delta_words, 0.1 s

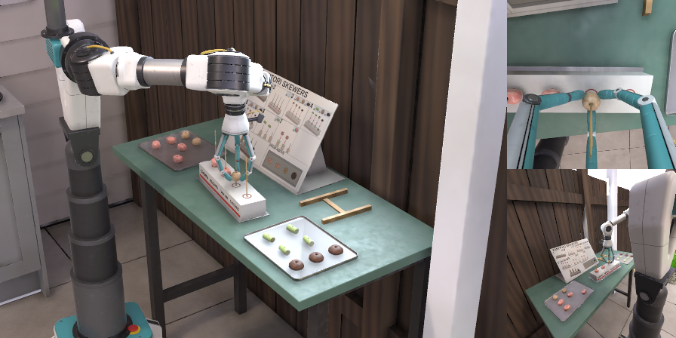R -64 1067 2087, 0 100 -1, -6 -1 -100, 27, tips 0 -20 199, 16 10 200, -18 10 199. Base. Camera 1156, -1 45 89, 100 1 0

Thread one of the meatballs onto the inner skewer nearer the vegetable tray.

R down 15 near 1 tipaway 0 close 15t500504499i495496499m505497499 B500500500
